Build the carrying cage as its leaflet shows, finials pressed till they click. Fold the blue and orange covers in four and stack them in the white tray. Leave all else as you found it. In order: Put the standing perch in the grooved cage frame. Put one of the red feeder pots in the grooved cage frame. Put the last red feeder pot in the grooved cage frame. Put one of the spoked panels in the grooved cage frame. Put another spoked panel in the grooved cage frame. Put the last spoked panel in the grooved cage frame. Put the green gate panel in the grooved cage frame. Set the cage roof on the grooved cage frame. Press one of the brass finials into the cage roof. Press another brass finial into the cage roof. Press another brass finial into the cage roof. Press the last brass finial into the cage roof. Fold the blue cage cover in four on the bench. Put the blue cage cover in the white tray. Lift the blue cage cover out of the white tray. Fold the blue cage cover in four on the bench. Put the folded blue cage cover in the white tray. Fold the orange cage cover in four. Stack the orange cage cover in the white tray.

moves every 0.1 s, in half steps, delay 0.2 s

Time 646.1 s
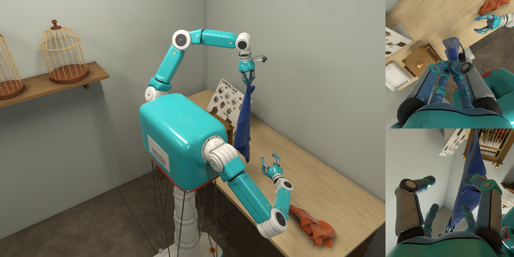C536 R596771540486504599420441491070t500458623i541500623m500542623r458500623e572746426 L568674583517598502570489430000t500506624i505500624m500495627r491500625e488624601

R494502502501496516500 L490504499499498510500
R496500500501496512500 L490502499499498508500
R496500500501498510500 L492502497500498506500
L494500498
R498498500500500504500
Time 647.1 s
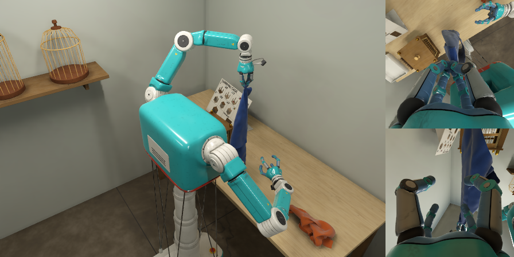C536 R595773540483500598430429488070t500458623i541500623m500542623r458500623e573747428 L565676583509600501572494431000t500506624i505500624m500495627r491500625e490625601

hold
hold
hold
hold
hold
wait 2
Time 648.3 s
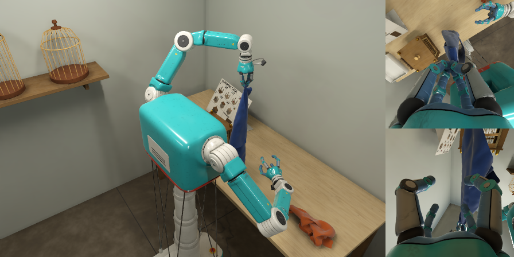C536 R595773540483500598430429488070t500458623i541500623m500542623r458500623e573747428 L565676583509600501572494431000t500506624i505500624m500495627r491500625e490625601

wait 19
L498498498500498500500
hold
L498498498500496500500
L498496500500492502500
L498496500498490502500
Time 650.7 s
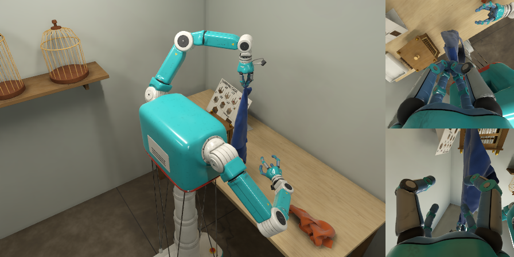C536 R595773540483500598430429488070t500458623i541500623m500542623r458500623e573747428 L565676582509600501574494433000t500506624i505500624m500495627r491500625e490625600

L498498498498488500500
L498498500500486500500
L498496500500484500500
L500496498498482500500
L500498498498478500500
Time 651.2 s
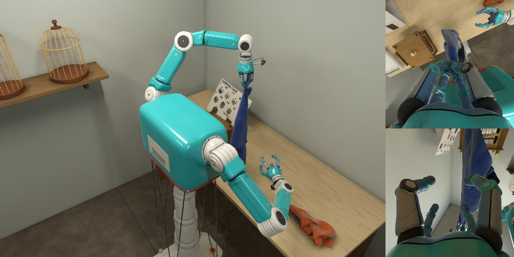C536 R595772540483500598430429488070t500458623i541500623m500542623r458500623e573747428 L565676583508600501581494442000t500506624i505500624m500496627r491500625e490624599

L498498498498476502500i469500473
L498498498498474502500e504502502
L500496498500472500500
L500496500498470500500
L498498498498466502500e504504498
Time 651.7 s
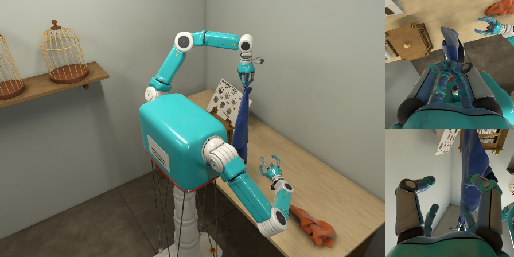C536 R595772540483500598430429488070t500458623i541500623m500542623r458500623e573747428 L565676582507600501592494462000t500506624i505500624m500496627r491500625e491624598

L498498498498464502500
L500498498498462502500e504504500
L498498496498462502500
L498498498498462502500
L498498496498462502500e504502502
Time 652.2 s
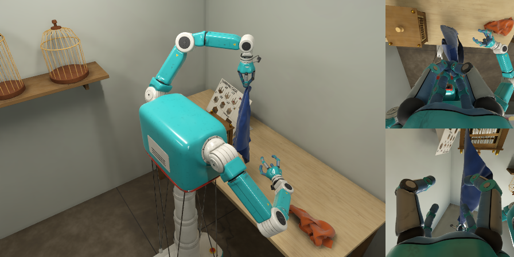C536 R595773540483500598430429488070t500458623i541500623m500542623r458500623e573747428 L566677582505600501600495495000t500506624i505500624m500496627r491500625e491625598

L500496496496462502500
L500496500496462502500
L500498500498460502500
L498498498498460502500e504504502
L498496496498462502500
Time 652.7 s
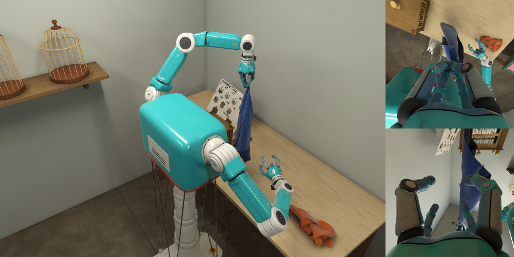C536 R595773541483500598430429488070t500458623i541500623m500542623r458500623e573747428 L566677582504600500595496531000t500506624i505500624m500496627r491500625e492625597

L500498498498462500500
L500498498498462500500
L498498496500462502500e504504504
L498496496500460502500
L498496500500460502500
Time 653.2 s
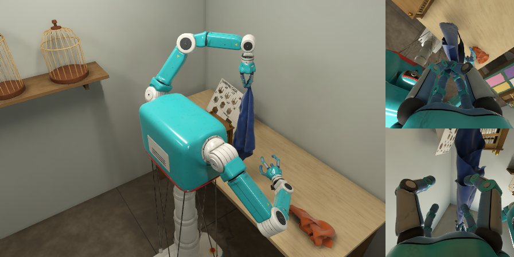C536 R595772540483500598430429488070t500458623i541500623m500542623r458500623e573747428 L566677581503600500578498562000t500506624i505500624m500496627r491500625e493626597

L498496500500462502500e502502500
L498498496500462502500
L498498498500460500500
L498498498500460500500
L498496496500462502500e504504504
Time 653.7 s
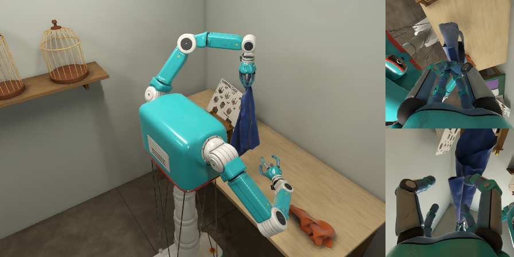C536 R595773540483500598430429488070t500458623i541500623m500542623r458500623e573747428 L566677581502600501550498586000t500506624i505500624m500496627r491500625e493626596

L498496496500462502500
L498498500498462502500
L498498498498464500500
L498498496500466500500e502502500
L498496498500468502500
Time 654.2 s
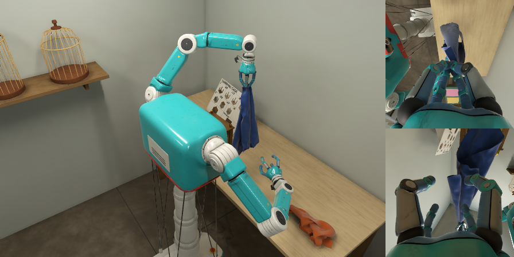C536 R595773540483500598430429488070t500458623i541500623m500542623r458500623e573747428 L566677580501600500517500599000t500506624i505500624m500496627r491500625e494626595

L498496500500470502500e502504504
L498498498500472500500
L498498496500476500500
L498496496500478500500
L498496498498480500500e502502506
